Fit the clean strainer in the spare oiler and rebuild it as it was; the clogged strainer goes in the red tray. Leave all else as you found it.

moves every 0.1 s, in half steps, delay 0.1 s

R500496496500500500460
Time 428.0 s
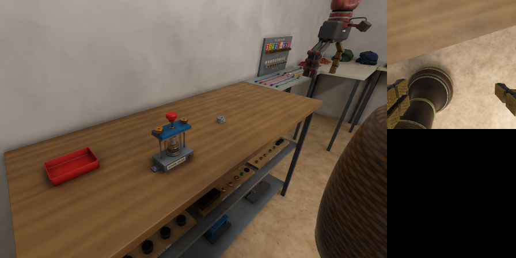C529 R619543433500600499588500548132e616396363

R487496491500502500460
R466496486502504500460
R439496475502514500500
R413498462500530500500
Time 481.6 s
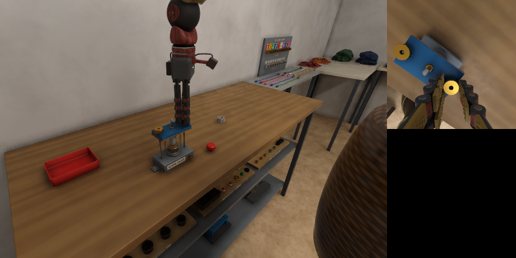C529 R492566388499600499501501600024e549416350

R504494500504380500500
R504492500504382500500
R504492500502382500500
R504492500502380500500
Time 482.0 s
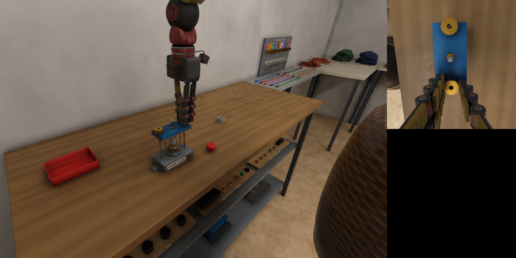C529 R492566388500600500423500563024e549416350

R504492500502380500500
R504492500502380500500
R504492500502380500500
R504492500502388500500
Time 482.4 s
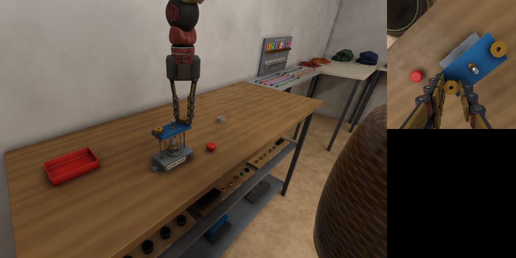C529 R492566388500600500402500479024e549416349

R504492500500430500500
hold
hold
hold
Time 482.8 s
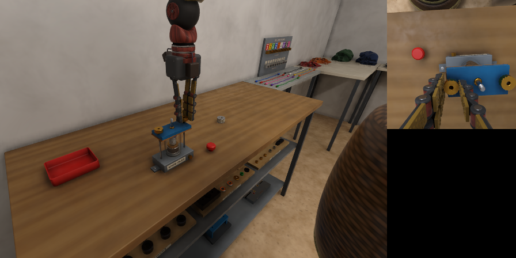C529 R492565388500600500427500432024e549415349

R504488500
R504478503500504500500
R510472517500524502500
R514474533500550502500
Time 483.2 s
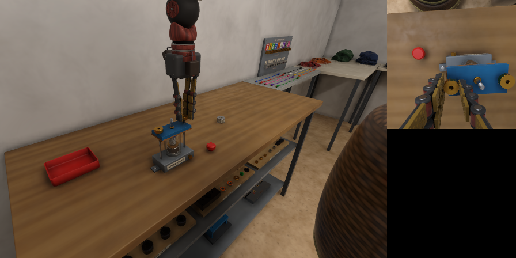C529 R492564388500600500426500433024e550414349

R517482542500578500500
R518494548500594498500
R516508546500600500500
R515518544500602500500
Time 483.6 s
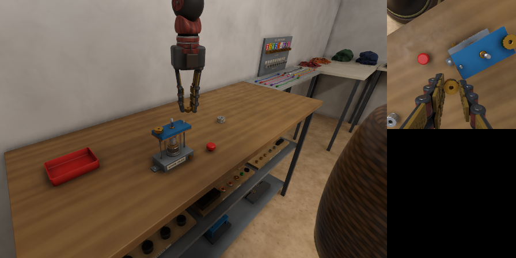C529 R495561398500600500401500489024e553415354

R515526539502604500500
R514530535502604500500
R513536527502602502500
R511540523500602502500
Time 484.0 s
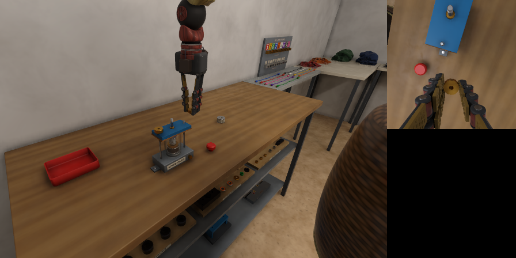C529 R498567406500600500416500554024e552419359

R510544517500604502500
R506546515500604500500
R505546511500602500500
R507548507500602502500
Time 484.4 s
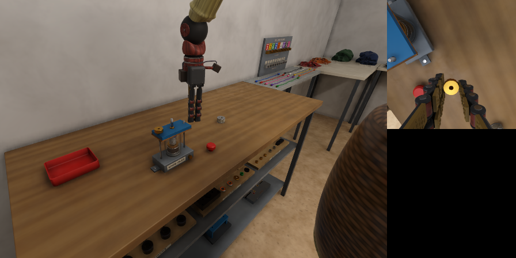C529 R499578410500600500488500599024e549428365

R506552503500596502500
R504556502500582500500
R502556502502550500500
R502550500
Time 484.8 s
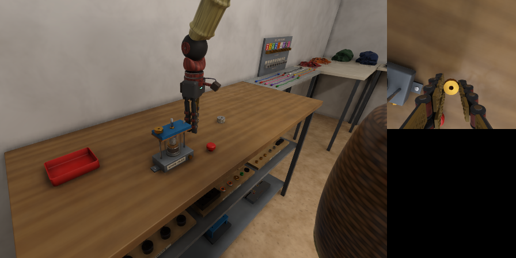C529 R500589411500600500546500589024e546435368

R502534498500502502500
R502518498
hold
R504498500
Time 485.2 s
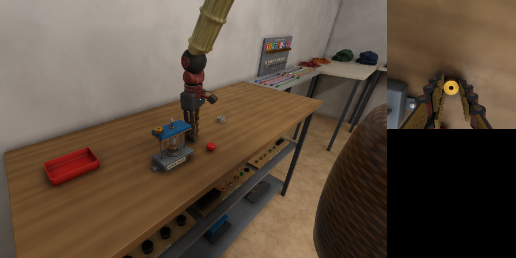C529 R499598412500600500553500585024e544442370

hold
hold
R502498500500500500510
hold
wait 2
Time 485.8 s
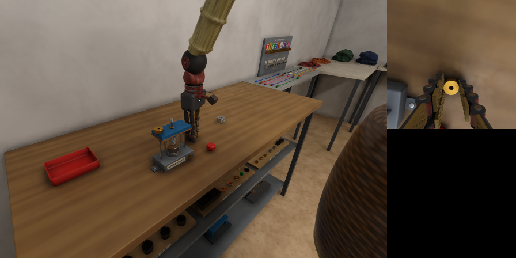C529 R499598412500600500553500585024e544442370

hold
hold
R504496498
R504496498
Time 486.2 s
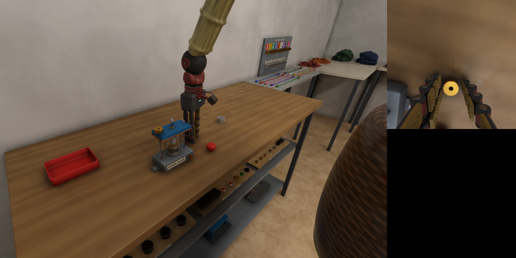C529 R499599412500600500553500585034e544442371

R504490498
R502478500
R502462500
R504448500
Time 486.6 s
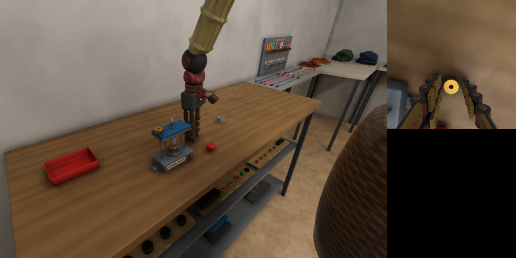C529 R499597412500600500553500585034e545440370

R502432496500516500500
R499414494500548500500
R494408487500574500500
R489410479500592500500
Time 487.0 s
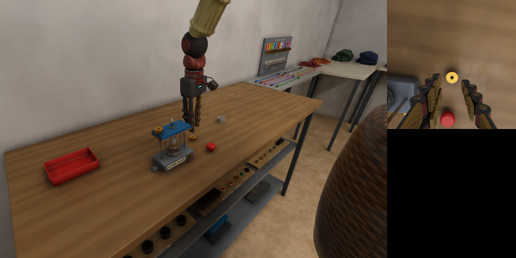C529 R499583411500600500566500575034e548430366

R486418469498602500500
R481424462498604500500
R474432455498604500500
R470440447498604500500
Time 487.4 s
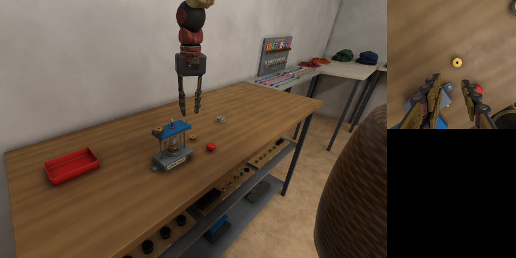C529 R496565405500600501599500512034e552418358

R467448440498604500500
R464458434498604500500
R461468430498604502500
R459480430498604502500
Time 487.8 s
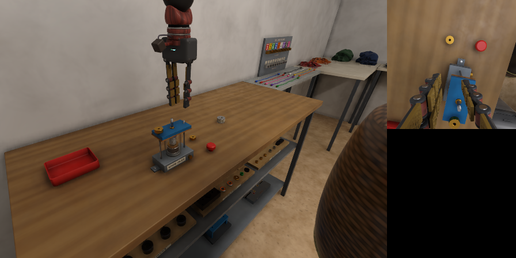C529 R488554392500600501579500438034e551412348

R457496431498604502500
R459514430498604500500
R467532442498590500500
R477548460500568502500
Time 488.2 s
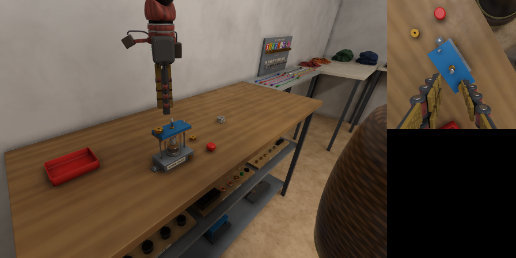C529 R478554377500600500512500401034e547412341

R491550479500542502500
R499538492
R504524498498504502500
R504514500
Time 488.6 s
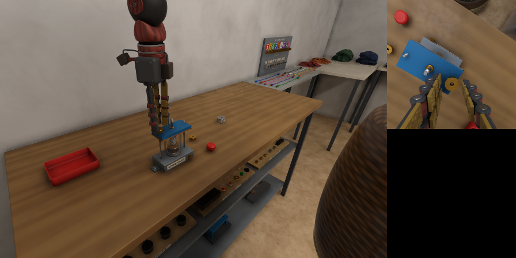C529 R475564371500600501478501402034e541418340

R504506500
hold
hold
hold
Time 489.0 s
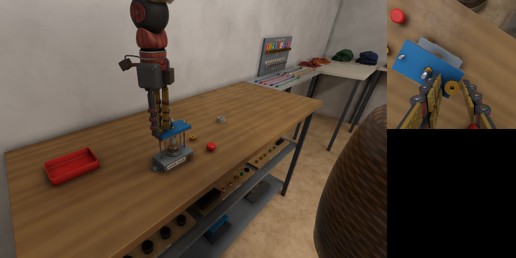C529 R475567371500600500478500403034e540419341

R502496498
R502496498500500500476
hold
hold
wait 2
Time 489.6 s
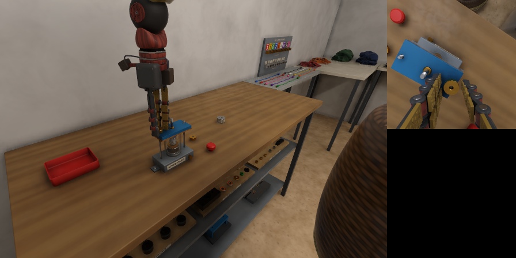C529 R475567371500600500478500403034e540419341

hold
hold
hold
hold
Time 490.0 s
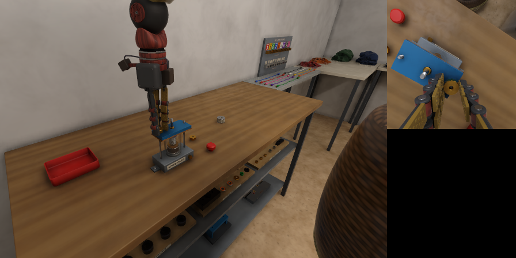C529 R475567371500600500478500403024e540419341

hold
R502496500500492500500
R502496500502450500500
R502496500502404500500
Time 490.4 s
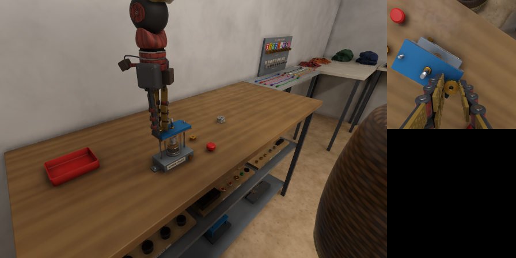C529 R475567371500600500480500402024e540419341

R502496500502384500500
R502496500502382500500
R502496500502382500500
R502496500502380500500
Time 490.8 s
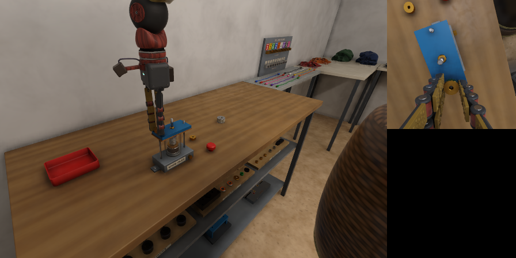C529 R475567371500600500556500417024e540419341

R502496500500380500500
R502496500500380500500
R502496500500380500500
R502496500500380500500
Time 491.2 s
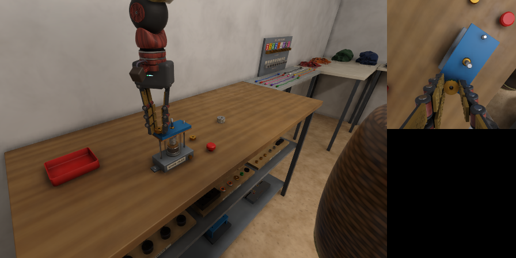C529 R475567371500600500600500492024e540419341

R502496498502382500500
R502496498502382500500
R502496498500380500500
R504496498500380500500
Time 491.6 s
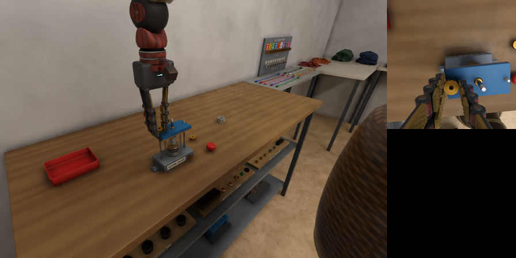C529 R475567371500600500569500573024e540419341

R504496498502380500500
R504496498502380500500
R504496498502380500500
R504496498502382500500
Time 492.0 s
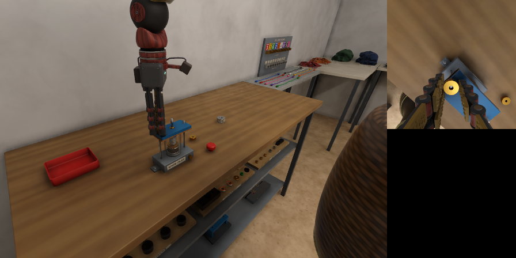C529 R475567371499600500485500599024e540419341

R504496498502382500500
R504496498502380500500
R504496498502380500500
R504496500502380500500
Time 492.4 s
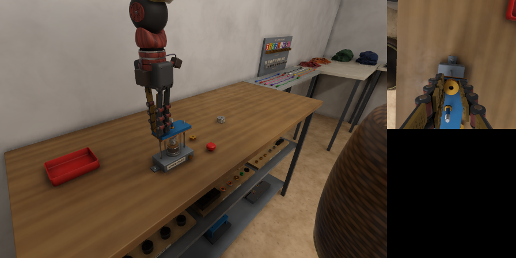C529 R474567371500600500414500550024e540419341

R504496500502380500500
R504496500502380500500
R504496500500382500500
R504496500500390500510
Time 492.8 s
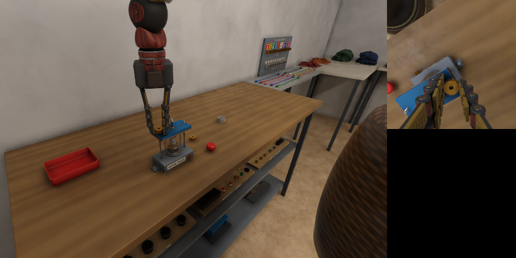C529 R474567371500600500407500463024e540419341

R504496500500430500500
R504496500500474500500
hold
hold
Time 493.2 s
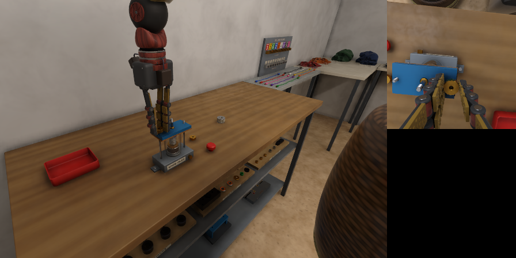C529 R475567371500600500439500421024e540419341

hold
hold
hold
R502496498500508500500
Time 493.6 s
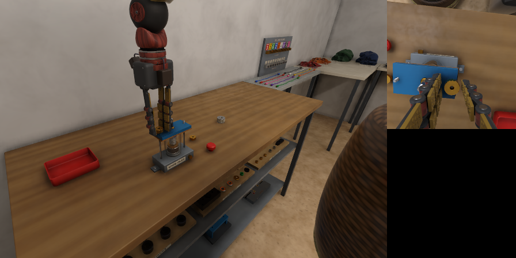C529 R475567371500600500438500421034e540419341

R502496500500550502500
R502496500500594502500
R504496500500616500500
R504496498500620500500
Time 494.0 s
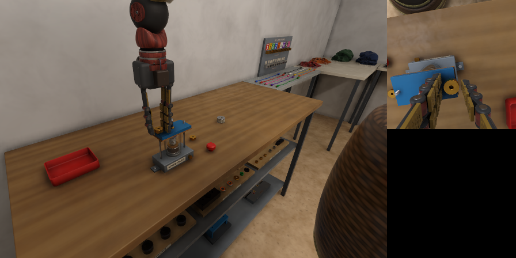C529 R475567371499600500414499448034e540419341

R504496498500620500500
R504496500500618500500
R502496500500618502500
R502496500500620502500
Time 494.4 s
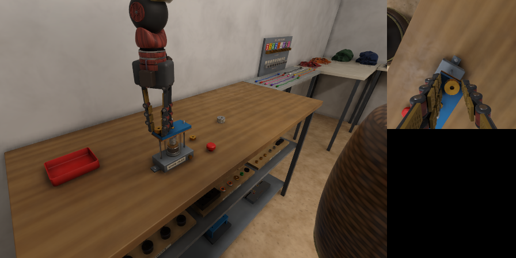C529 R475567371500600500406500535034e540419341

R504496500498620500500
R504496500498618500500
R502498500500618500500
R502496498500620500500
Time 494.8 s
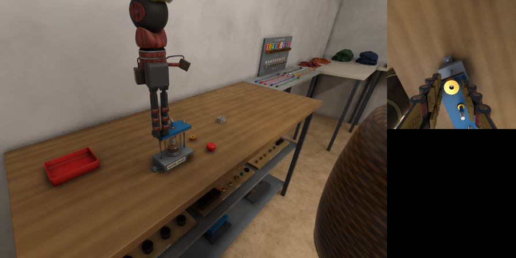C529 R475567371500600500469500595034e540419341

R504496498500620502500
R504496500500620502500
R504496500498618500500
R502496500498618500500
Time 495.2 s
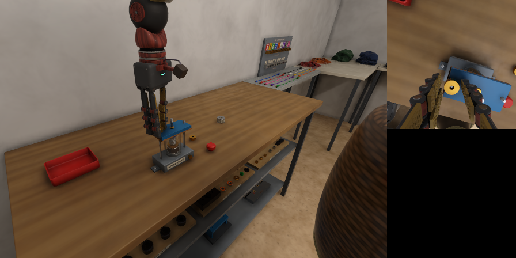C529 R475567371500600501555500583034e540419340

R502496500500620502500
R504496500500620502500
R504496498500618500500
R504496498498610500500
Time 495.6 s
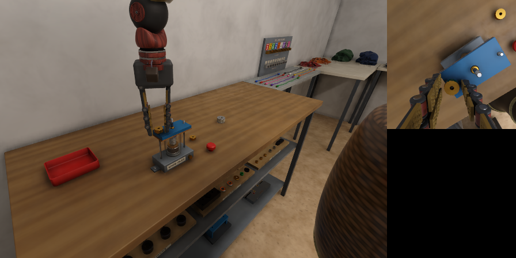C529 R475567371500600500600500509034e540419341

R502496500500570500500
R502496500500526500500
hold
hold
